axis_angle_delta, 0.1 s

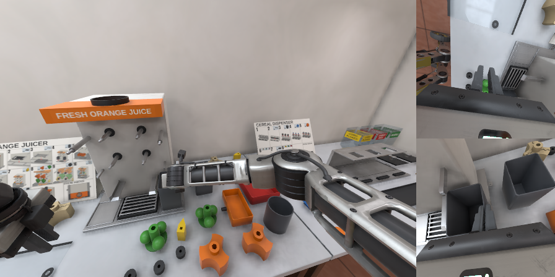R 596 70 134, 71 10 -69, 14 -99 0, 2. L 353 341 192, 15 0 -99, 98 14 15, 12. Base. Camera 132 -8 542, 90 -8 -42, -9 -100 0

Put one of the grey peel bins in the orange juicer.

right position: 0.1 0.0 -0.3; rotation: 0.77 -0.63 0.08 0.2; gripper: 0.0
left position: 0.0 0.0 0.0
base: 0.0 0.0 0.0
